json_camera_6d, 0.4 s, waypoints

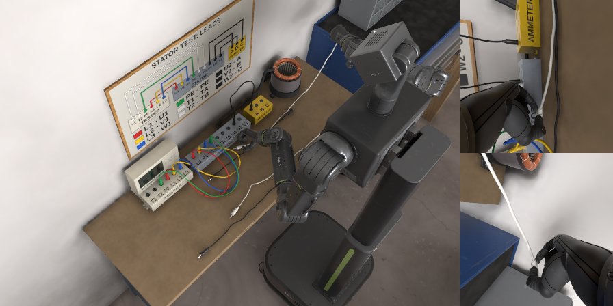R 461 -494 1861, 43 -46 78, -88 -42 24, 2, tips 15 29 91, 15 48 92, 5 38 53, -8 34 48, -18 34 43. L 42 -27 1791, -65 59 48, 36 79 -49, 2, tips 13 -27 92, 16 -46 92, 5 -37 56, -8 -34 51, -18 -33 46. Base. Camera 2383, 1 -53 -85
{"right": {"position": [0.461, -0.494, 1.861], "rotation": [-0.212, 0.786, 0.581, -0.876, -0.416, 0.243], "gripper": 0.002, "thumb": [0.015, 0.029, 0.091], "index": [0.015, 0.048, 0.092], "middle": [0.005, 0.038, 0.053], "ring": [-0.008, 0.034, 0.048], "little": [-0.018, 0.034, 0.043]}, "left": {"position": [0.042, -0.027, 1.791], "rotation": [0.670, 0.143, 0.728, 0.361, 0.795, -0.488], "gripper": 0.002, "thumb": [0.013, -0.027, 0.092], "index": [0.016, -0.046, 0.092], "middle": [0.005, -0.037, 0.056], "ring": [-0.008, -0.034, 0.051], "little": [-0.018, -0.033, 0.046]}, "base": [0.000, 0.000, 0.000]}

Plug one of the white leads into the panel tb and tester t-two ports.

{"right": {"position": [0.459, -0.493, 1.861], "rotation": [-0.221, 0.795, 0.565, -0.890, -0.401, 0.216], "gripper": 0.000, "thumb": [0.018, 0.052, 0.074], "index": [0.020, 0.027, 0.075], "middle": [0.005, 0.038, 0.053], "ring": [-0.008, 0.034, 0.047], "little": [-0.018, 0.034, 0.043]}, "left": {"position": [0.044, -0.031, 1.786], "rotation": [0.670, 0.143, 0.728, 0.361, 0.794, -0.489], "gripper": 0.000, "thumb": [0.018, -0.051, 0.074], "index": [0.021, -0.025, 0.074], "middle": [0.005, -0.037, 0.054], "ring": [-0.008, -0.034, 0.048], "little": [-0.018, -0.033, 0.044]}, "base": [0.000, 0.000, 0.000]}
